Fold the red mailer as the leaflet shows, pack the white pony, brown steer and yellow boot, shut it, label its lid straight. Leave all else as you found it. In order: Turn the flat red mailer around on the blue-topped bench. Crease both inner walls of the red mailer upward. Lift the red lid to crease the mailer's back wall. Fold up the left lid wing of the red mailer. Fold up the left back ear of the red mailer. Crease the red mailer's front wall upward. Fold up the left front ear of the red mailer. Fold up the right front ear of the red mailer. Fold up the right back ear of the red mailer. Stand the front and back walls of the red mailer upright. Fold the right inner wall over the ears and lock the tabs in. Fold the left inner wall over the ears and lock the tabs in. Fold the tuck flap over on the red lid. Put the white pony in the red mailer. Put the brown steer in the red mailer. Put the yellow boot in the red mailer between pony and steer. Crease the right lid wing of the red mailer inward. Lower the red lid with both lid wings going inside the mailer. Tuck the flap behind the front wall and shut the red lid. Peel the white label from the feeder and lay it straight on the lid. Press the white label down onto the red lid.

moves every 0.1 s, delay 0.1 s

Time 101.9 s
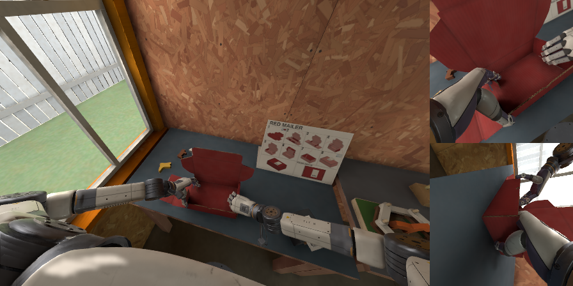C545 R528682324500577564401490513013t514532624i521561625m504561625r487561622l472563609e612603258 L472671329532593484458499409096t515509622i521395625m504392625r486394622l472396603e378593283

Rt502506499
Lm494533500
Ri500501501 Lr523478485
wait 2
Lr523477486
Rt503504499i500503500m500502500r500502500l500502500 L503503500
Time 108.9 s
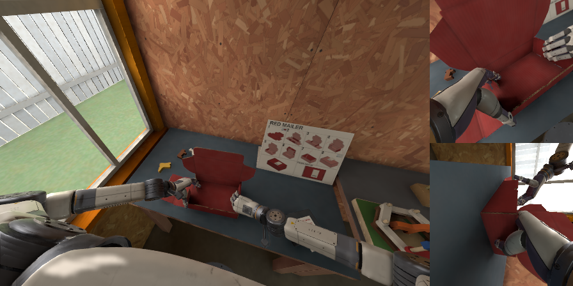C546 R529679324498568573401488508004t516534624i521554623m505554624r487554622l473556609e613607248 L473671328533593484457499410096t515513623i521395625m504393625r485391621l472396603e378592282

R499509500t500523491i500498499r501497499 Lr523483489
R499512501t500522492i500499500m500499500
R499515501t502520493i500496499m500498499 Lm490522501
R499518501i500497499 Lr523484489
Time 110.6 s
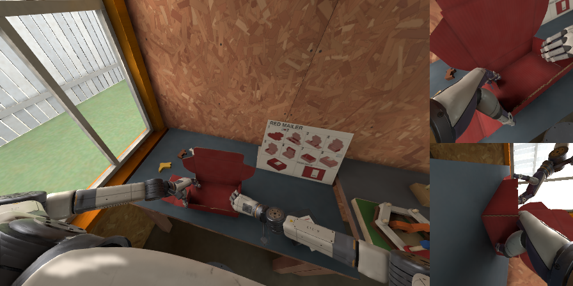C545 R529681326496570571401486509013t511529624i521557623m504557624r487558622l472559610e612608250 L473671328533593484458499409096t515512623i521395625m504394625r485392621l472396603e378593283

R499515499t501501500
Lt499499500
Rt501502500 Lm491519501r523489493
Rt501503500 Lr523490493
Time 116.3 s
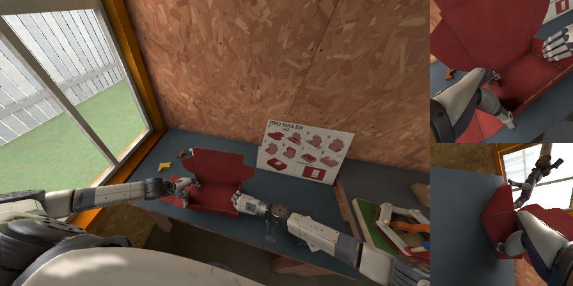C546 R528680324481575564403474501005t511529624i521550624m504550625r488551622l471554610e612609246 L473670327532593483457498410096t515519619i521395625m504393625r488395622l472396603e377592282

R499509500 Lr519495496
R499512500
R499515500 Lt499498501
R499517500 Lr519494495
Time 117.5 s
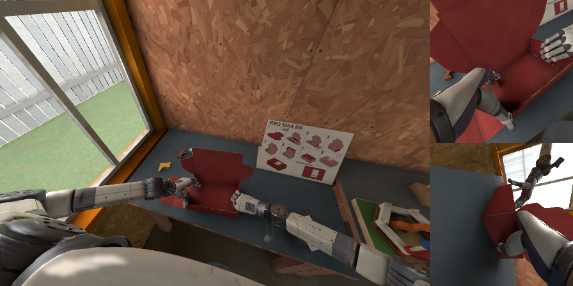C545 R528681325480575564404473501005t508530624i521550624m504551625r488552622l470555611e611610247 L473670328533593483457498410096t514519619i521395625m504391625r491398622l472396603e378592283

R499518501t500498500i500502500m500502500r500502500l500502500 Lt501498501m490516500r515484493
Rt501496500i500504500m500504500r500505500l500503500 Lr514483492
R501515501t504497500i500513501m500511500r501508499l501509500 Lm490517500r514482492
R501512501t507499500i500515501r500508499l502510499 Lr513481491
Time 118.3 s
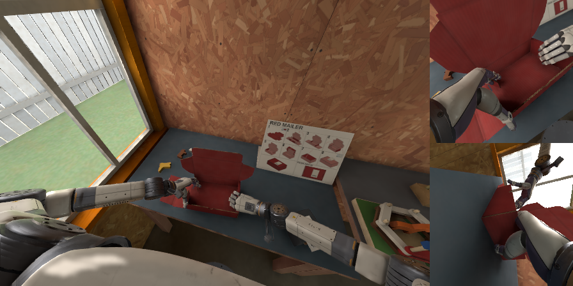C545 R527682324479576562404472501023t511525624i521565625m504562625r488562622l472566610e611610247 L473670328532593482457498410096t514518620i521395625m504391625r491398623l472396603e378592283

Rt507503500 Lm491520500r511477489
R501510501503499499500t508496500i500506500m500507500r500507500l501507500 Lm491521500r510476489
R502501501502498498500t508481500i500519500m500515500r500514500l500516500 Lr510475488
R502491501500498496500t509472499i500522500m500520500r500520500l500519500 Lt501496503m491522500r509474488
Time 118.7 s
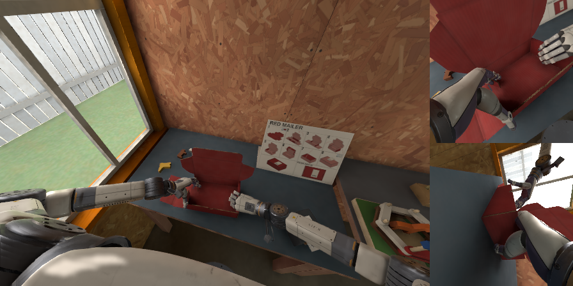C545 R527682324479575562404472501024t512525624i521564625m504564626r488565622l472567610e611610247 L473670328532593482457498410096t514518620i521395625m504391625r491397623l472396603e378592283

R501481502498501494500t509470498m500517500r500516500l501513500 Lt501495503m491523500r509474487
R500474502496505492500t506477497r500510500 Lr508473487
R499469502493507491500t499500500l500504499 Lm492524500r508473487
R499466505490507490500t496511502l500503499 Lm493524500r508473487
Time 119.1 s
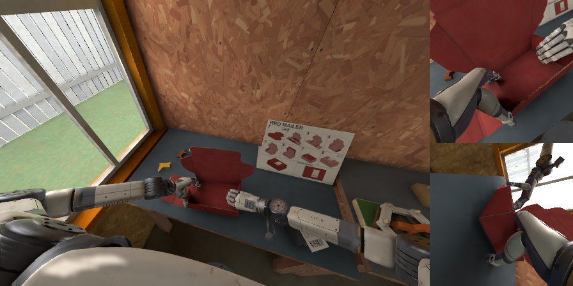C546 R527676324485579560402479503076t522495623i521586625m504585626r488585622l473586610e615597257 L473670327532593482457498410096t515513623i521395625m503391624r489396622l472396603e377591282

R497465507486506491500t496512502 Lm493524500r508472486
R489473509481506493500t496507501 Lm494523500r508474486
R477482510475505496500t496506500 Lm496510500r508488491
R468494510472504498500 Lm502487501r500514508
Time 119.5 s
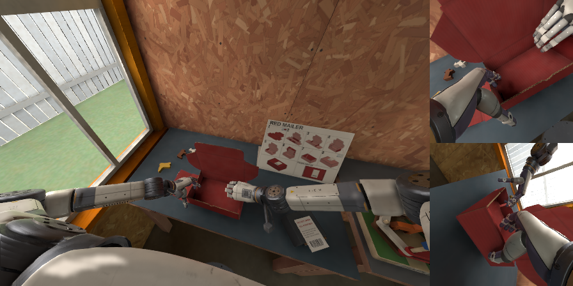C546 R527664325498587548401491513068t518503625i521586625m504586626r488587622l473589609e609567282 L473670327533593482457498410095t515513623i521395625m498411625r490371612l472396603e377591282

R463501511472504500500 Lm504483501r498521512
R464517510476503501500 Lm504482500r497521511
R469533509481502502500 Lm502487499r498513506
R480543505488500502500e464537508 Lm502493499r498508503
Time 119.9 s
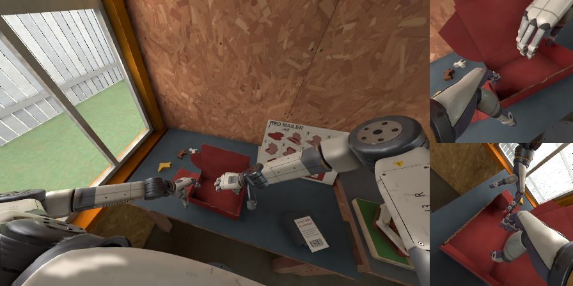C546 R514664328502599510402500521064t515507624i521586625m504586626r488587622l473589609e583552299 L473670327533593482457498410096t515513623i521395625m502401626r490385618l472396603e378591282

R492545502e486545499
R500539499e500542494
R501531499e500533494
R500517500e500519496
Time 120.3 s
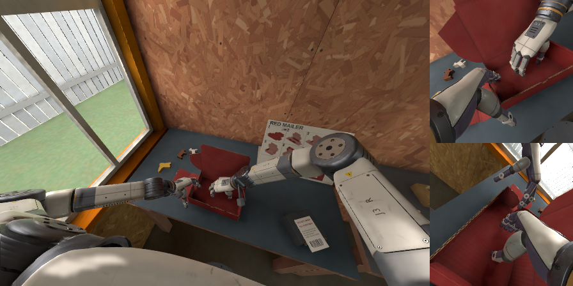C546 R508681329500600499402500521064t515507624i521586625m504586626r488587622l473589609e573568300 L473670327533593482457498410096t515512623i521395625m504394625r488392621l472396603e377591282

R501513499
Ri500501500
Rm500503501
hold
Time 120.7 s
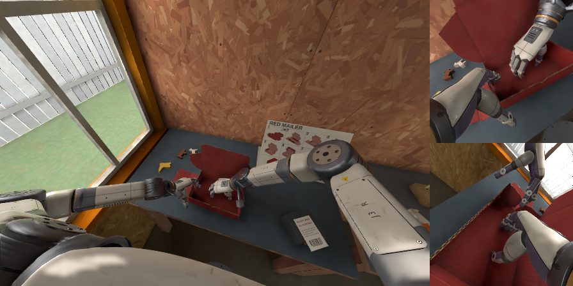C545 R508683331499600500402499521064t515505624i521585625m504585625r488587622l473589609e573570301 L473671328533593483457499410096t515512623i521395625m504394625r488393621l472396603e378592283

Rt499503500 L500495502499499502500t500491501i500510501m500510500r500510500l500508504
Ri500502500m500504501 L500483503498499508500t500488501i500512501m500512500r500512500l500510505
L498473504498500512500t500485501i500512500m500512500r500512500l500510505
Rt499504501i500502501 L494471507499504511500t499487500i500510499m500512500r500512500l500512502
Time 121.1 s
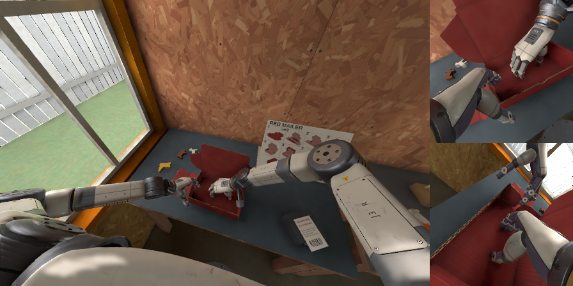C545 R508683331499600500402499521064t515506624i521586625m504585625r488587622l473589609e573570301 L473668328530594482458496409086t516505624i521405626m504402625r488402622l472404607e378591284

Ri500502501m501505502 L488478512500511507500t499487500i500511500m500512500r500512500l500511501
L481487519503520501500t500488500i500511500m500512500r500512500l500506500
Ri500502500 L477494523505525496500t500496500i500505500m500505500r500505500l500503500e491465510
Rm500505501 L477497524506524494500t500497500i500504500m500505500r500504500
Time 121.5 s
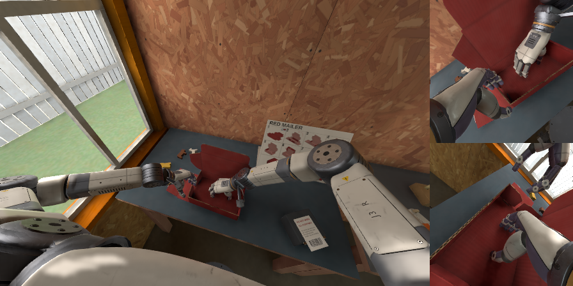C545 R508682331499600500402499521064t516507625i521586626m504586625r488587622l473589609e573570301 L468659331517597480446492416056t515488624i521418625m504417625r488417622l472417609e375582288

Rt498503500 L480497522506520495500t500499500i500501500m500501500
Rt498504500 L482498519505519496500t500493500i500504500m500502500
Rm500506501 L482499518505519496500t500497500i500502500
L482500519504520496500t501491499i500505500m500504500e501507498
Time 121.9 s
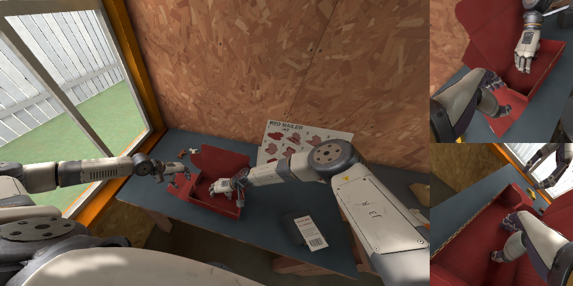C545 R508682331500600500402500521064t516507624i521586625m504586625r488587622l473589609e573570301 L460657339518597483424503435049t515485624i521422625m504421625r488421622l472419609e373573291

Ri500502500 L481502519505521496500t500502500i500499500m500501500e504516498
L476509521506525498500
Rt497504500 L471515524508528499500
Rm500506502 L468519526509530500500
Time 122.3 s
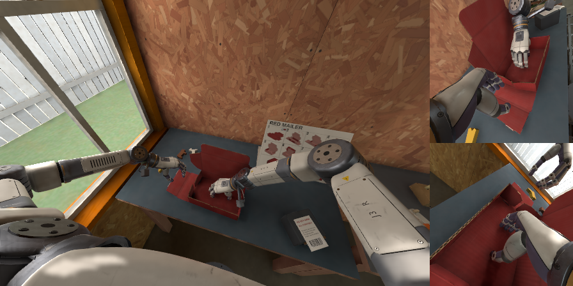C545 R508682331500600500402500521064t516507624i521587625m504586625r488587622l473589609e573570301 L452658346517597485409510460045t515482624i521423625m504423625r488421622l472419609e375578290

L467521526509530501500
L466522526509530502500
L466522525508529502500
Rm500507502 L469523523508527502500
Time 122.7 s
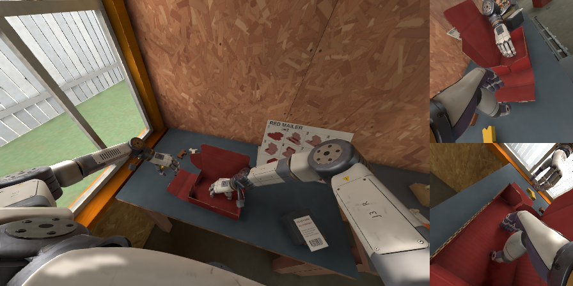C545 R508682331500600500402500521064t515507624i521587625m504586625r488587622l473589609e573570301 L441664355513599490401512496047t515484624i521422625m504422625r488421622l472419609e382587296

Ri499502500 L475525519506522502500
L485527511504513502500
L493527506
Ri500501500 L498519502500501501500
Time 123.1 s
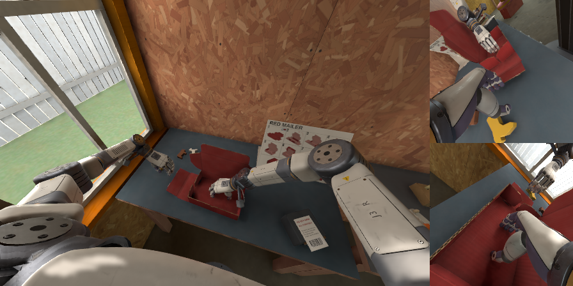C545 R508682331500600500402499521064t515507624i521587625m504586625r488587622l473589609e573570301 L429674363509600497405510531047t515484624i521422625m504422625r488421622l472419609e393594304

hold
hold
hold
Rt497503501
Ri501500500m500507502 L499502503
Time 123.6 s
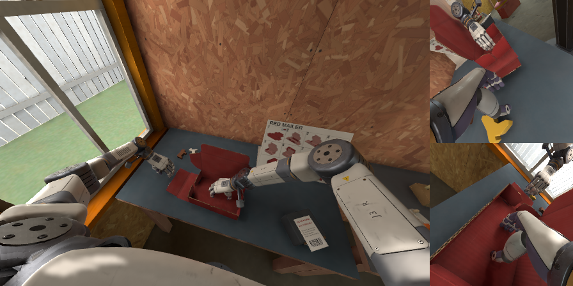C545 R508682331500600500402500521065t515507624i521588625m504586625r488587622l473589609e573570301 L429678363508600497406509532047t515484624i521422625m504422625r488421622l472419609e396596305

L499503504
Ri500499500
Rt499504500i500498500m500501501
Rt500511499i500494500m500498500
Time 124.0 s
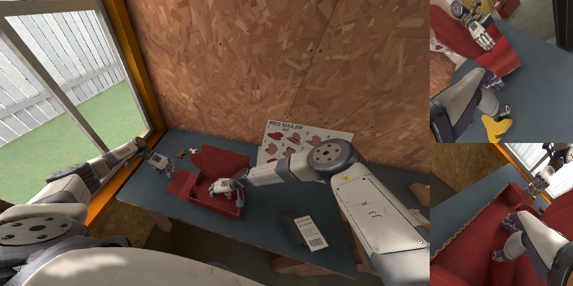C545 R508682331500600500402500521064t515507625i521587625m504586625r488587622l473589609e573570301 L429678363508600497406509532047t515484624i521422625m504422625r488421622l472419609e397596306

Rt501518498i500490500m500495500
Rt501519498
Rt500514499i500492500m500498500 L501506502
Rt500506500i500496500 L502512501
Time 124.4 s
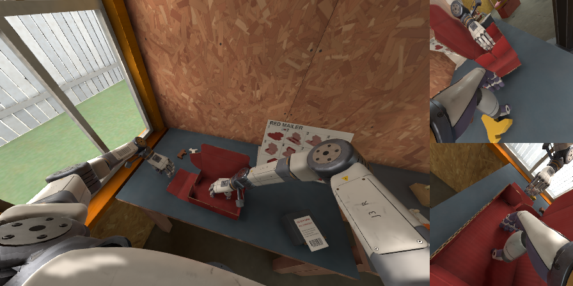C545 R507682331500600500402500521054t516515624i521585625m504582625r488587622l473589609e573570301 L429678363508600497406509532047t515484624i521422625m504422625r488421622l472419609e397596305

Rt500500501i500498500m500502500 L507514500
Rt500498500i500499500 L512511498500500501500
Rt500496501m500503501 L514504497499500497500e500501499
Rt499495501i500500501 L512498497496500489500
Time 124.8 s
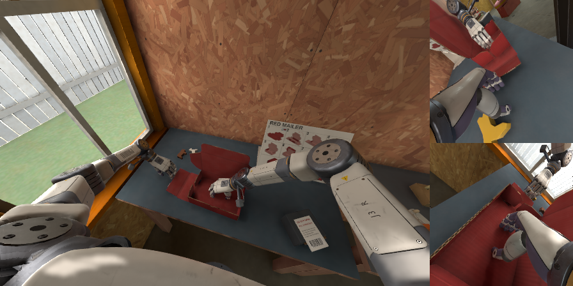C545 R508682330500600500402500521054t516515624i521584625m504583624r488587622l473589609e573570301 L431682362508600498405508531046t515485624i521422625m504426625r488422621l472419609e399598306

L512494497494500482500m500494501
Rt499497500i500504500 L513492497493500479500m500493501
Rt499497500 L515490497494501480500m500491501r499498500
L518488496494501482500
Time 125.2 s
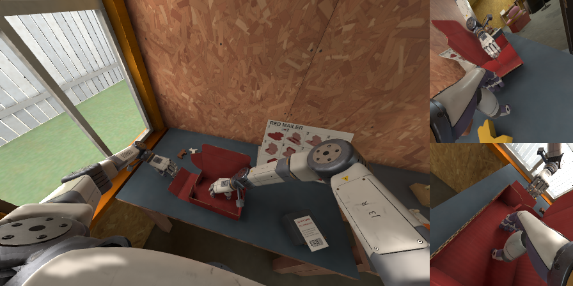C545 R508682330500600500402500521055t516512624i521581625m504584625r488587622l473589609e573570301 L436679360531595491410532529046t515485624i521422625m504426625r488421622l472419609e403600307

L520486496495501485500m501493501
Rt499496501 L521484495495501488500
L522484494496500490500r501500500
L523484493497500492500
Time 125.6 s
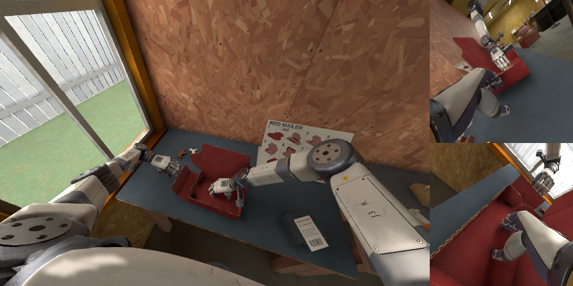C545 R507682330500600500402500521055t516512624i521582625m504584625r488587622l473589609e573570301 L444672358549586484418551527049t515485624i521422625m504420626r487421621l472419609e407603308

Rt499496500 L523486493498500494500
L524487493498500495500m500499500e489500491
L525489493498500496500
Rm500503501 L527492493499500497500m499500500
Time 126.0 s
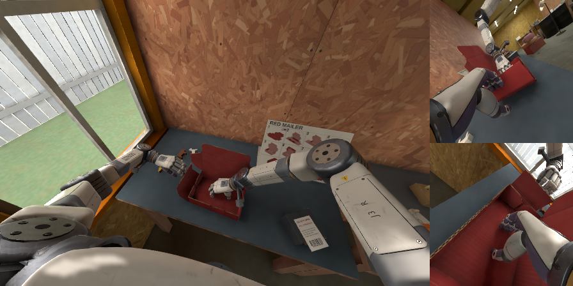C545 R507683330500600500402500521056t516512624i521582625m504584625r488587622l473589609e572570301 L453666354556581482423558525049t515485624i521422625m504419626r488421621l472419609e402604304

L527495493499500498500
L529497492
L532499490i500496501
L533502490501501502500i500493501m500492502
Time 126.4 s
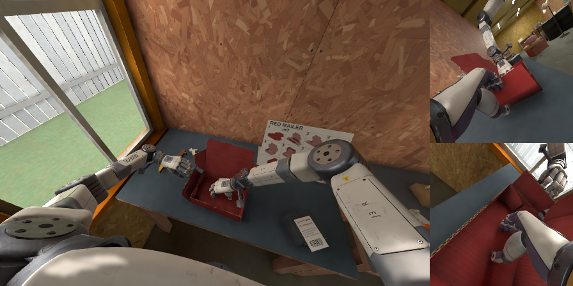C545 R508683330500600500402500521061t516505624i521580624m504582624r488587622l473589609e574570301 L463663351558579481424561524043t515485624i521427625m504425624r488421621l472419609e400605300

L532506490502501505500i501492501
L532511490503500509500i501491501m500494501e497499499
L528513491504500513500i501492501
L524514493505500518500
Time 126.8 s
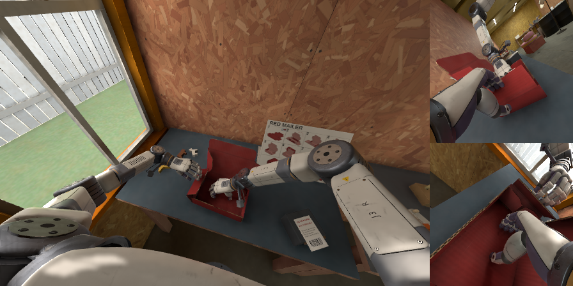C545 R508683330499600500402499521064t515503624i521582625m504583624r488587622l473589609e573570301 L474664347551584483420554526050t515485624i521422625m504418626r488421621l472419609e399605299

L516512497506500520500m501501500
L509511500507500520500i500502499m501503500
L504511501507500520500i500504499m500505500
L502512502506500520500m500506500
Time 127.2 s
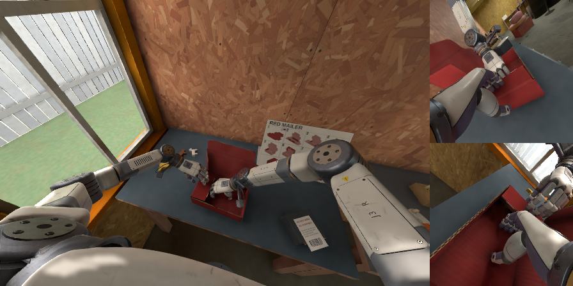C545 R508683331499600500402499521064t515504624i521583625m504584624r488587622l473589609e573570301 L479668345528596491409530530052t515485624i522419625m504417625r488421621l473419609e397602301

L501513502506500521500m500504501
L501511503506500521500m500503500
L500508503505500517500m500503500
Lm500503500
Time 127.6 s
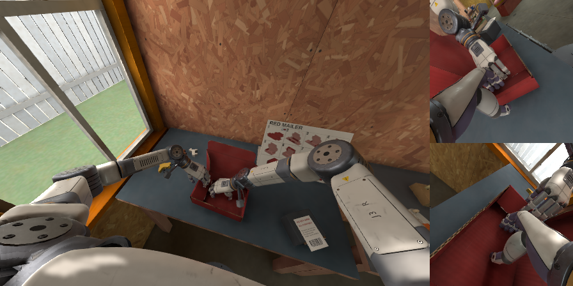C545 R508683331499600500402499521064t515504624i521583625m504584624r488587622l473589609e573570301 L479671345502600500405502532049t515485624i522421625m504421625r488421621l473419609e398598305

L499504503
Lm500503500
hold
L499503503500500500500t500494500i499506500m500502500r500506500l500506500
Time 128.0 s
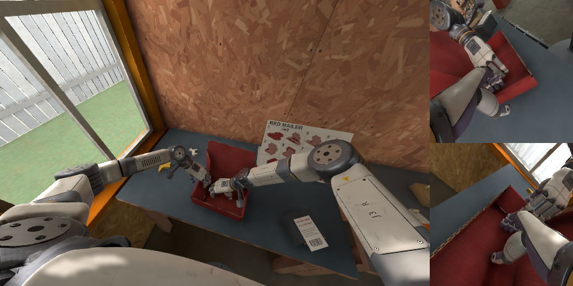C545 R508683331499600500402499521064t515504624i521583625m504584624r488587622l473589609e573570301 L479672345498600502405497532049t515485624i522421625m504421626r488421621l473419609e399598307

L498504502504501495500t500488500i499512500m500501500r500512500l500512500
L498506501509503490500t500488500i500508501r500512500l500512500
L497506501512504487500t500490500i500497500m500499500r500505500l499506500
L497506501513505486500t500497499i500502499m500503499r500500499l499497500
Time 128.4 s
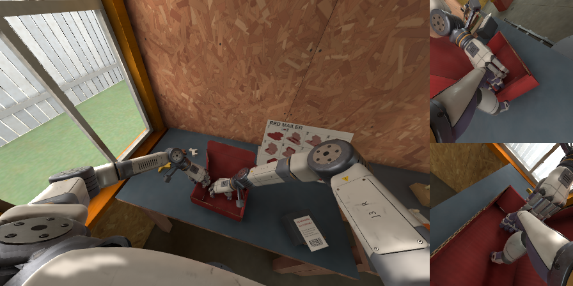C545 R507683331499600500402499521064t515505624i521584625m504585624r488587622l473589609e573570301 L479673344506599510406503534034t515473624i521428626m504422626r488431622l473431609e396598304

L497506501513504486500r500498500
L498507500513504486500t500498498i500508499m500506499r500501500l500501500e488505481
L498507501513504486500t500497499r499500500l500503500e491507480
L498507502513504486500m500503500r500501500e494511479
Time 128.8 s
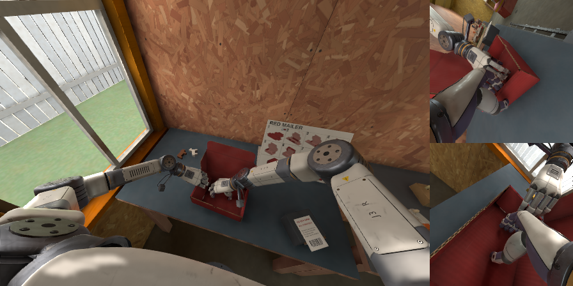C545 R508682331499600500402499521064t515505624i521584625m504585624r488587622l473589609e573570301 L479674344524594524409513540029t515471623i521428625m504426625r488430622l472428609e391600296

L497509502512504487500e498514479
L497511501511504489500t500498500i500504500m500501500
L498513501508504491500t501497500i500504500m500501500r500501500
L498514501506503492500t501495499i500505499m500502500l500501500
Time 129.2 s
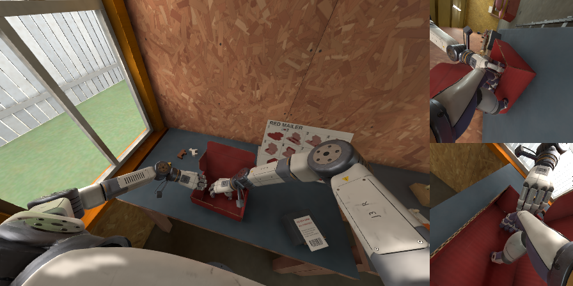C545 R508683331499600500402499521064t515505624i521584625m504585624r488587622l473589609e573570301 L479676344542582538415522548024t515469623i521430625m504429625r488431621l472431609e390604289

L498514501505503492500t501494499i500506499m500503500r500501500l500502500
L499514500505503493500t501493498i500507499r500501500
L500511500t502492498i500507499m500502500r500501500l500502500
L500508500501501498500t503491498i500508499m500502500r500502500
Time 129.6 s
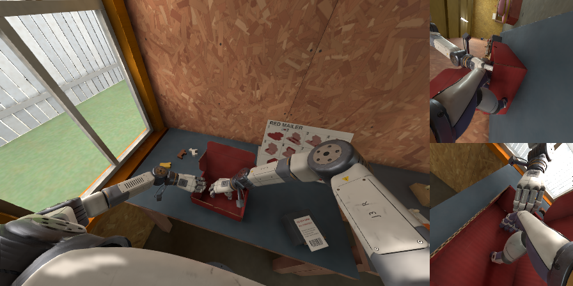C545 R508683331499600500402499521064t515505624i521584625m504585624r488587622l473589609e573570301 L479679344552575542420526553020t513466622i520432625m504432624r488432621l472433609e392610284

Lt504490497i500509498
Lt505489497i500510498m500502499r500502500l500501500
Lt505488496i500511497m500503499r500502500
L501506501
L501504501t505486496i500513497r500502499
L500502501t506485496r500502499
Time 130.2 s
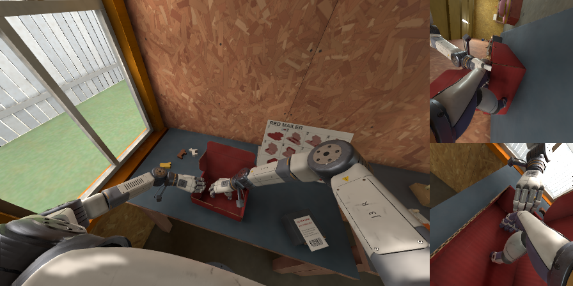C545 R508683331499600500402499521064t515505624i521584625m504585624r488587622l473589609e573570301 L479679344553574542420527554018t513466622i520432625m504434624r488435621l472434609e393611283

L500501501t506484495i500513497
L500501501t505482494i500515496m500504499l500501500
Lt505480493i500516496l500502500
Lt505479492i500516495m500504499r500501500
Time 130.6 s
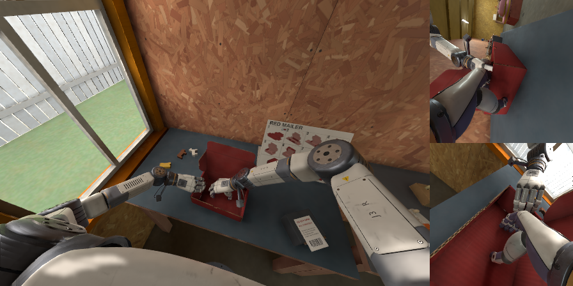C545 R508682330499600500402499521064t515505624i521584625m504585624r488587622l473589609e573570301 L479678344552574542420527553018t514466623i520432625m504434624r488437621l472435609e392610283

Lt505478492i500517495m500504499
Lt506477491i500518495m500505499r500502500
Lt506476490i500519494m500505498l500501500
Lt506475489i499519494m500505498
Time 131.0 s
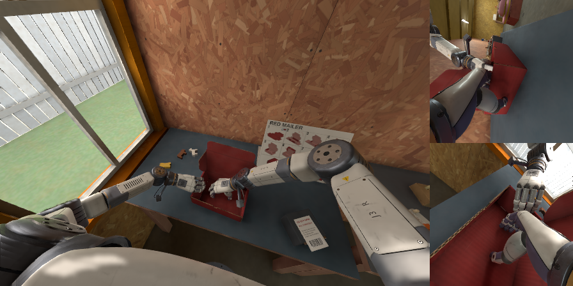C545 R508683330499600500402499521064t515505624i521584625m504585624r488587622l473589609e573570301 L479678344553574542420527554016t515465623i521433626m504435625r488437621l473436609e392610283

Lt505473488i499519493m500506498r500502499l500501500
hold
Li499516495r500502500l500501500
Lt506474489i499513496m500502500
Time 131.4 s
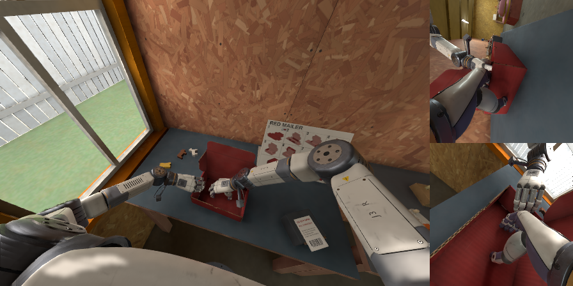C545 R508683330499600500402499521064t515505624i521584625m504585624r488587622l473589609e573570301 L479678344552574542420526554012t515464623i521437625m504438624r488438620l473437609e392610283

hold
Lt507469485i500514495m500503500r500503499l500502500
L501502501499503497500t507468483i500516494m500504498r500504499
L500501501498505495500t507466482i500517493m500505498l500503499
